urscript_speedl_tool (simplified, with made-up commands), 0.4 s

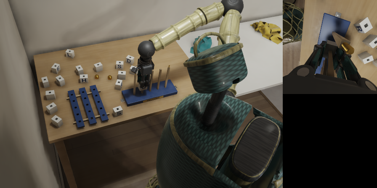R 77 1058 1038, 0 100 0, -36 0 93, 32. Base. Camera 1178, 5 75 67, 100 -6 0

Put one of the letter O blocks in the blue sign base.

speedl(in_tool([-0.001, 0.001, 0.018, 0.00, 0.00, -0.02]), a=5)
rq_move(132)
set_base([0.000, 0.000, 0.000])
